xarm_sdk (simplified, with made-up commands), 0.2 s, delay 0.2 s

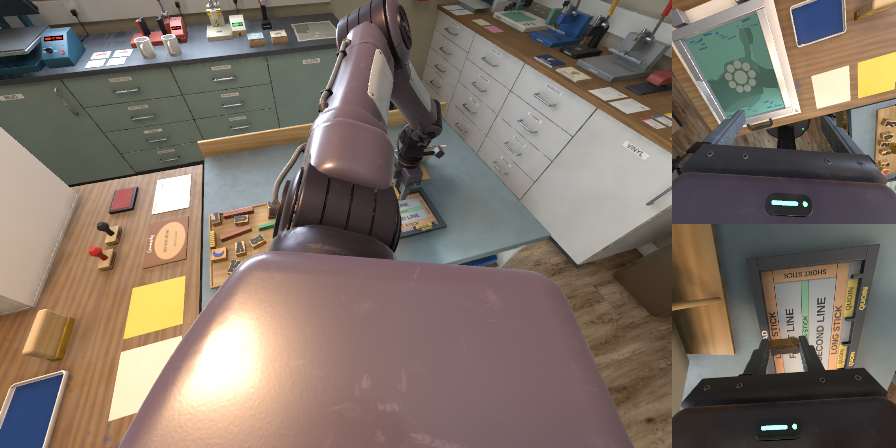R -97 -696 930, 0 1 -100, -35 94 0, 41. L 507 70 1172, 0 0 -100, 0 -100 0, 110. Base. Head -85 53. Camera 60 -78 1560, 5 -59 -80, -100 -9 0
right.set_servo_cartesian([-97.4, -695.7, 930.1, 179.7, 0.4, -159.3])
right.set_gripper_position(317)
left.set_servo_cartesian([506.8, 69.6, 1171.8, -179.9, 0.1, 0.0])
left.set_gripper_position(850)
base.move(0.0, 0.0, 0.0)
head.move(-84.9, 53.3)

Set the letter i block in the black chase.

right.set_servo_cartesian([-118.9, -693.5, 916.7, 180.1, 0.2, -158.7])
right.set_gripper_position(271)
left.set_servo_cartesian([507.5, 69.5, 1171.5, -179.9, 0.0, 0.0])
base.move(-0.1, 0.1, 0.0)
head.move(-84.8, 53.3)
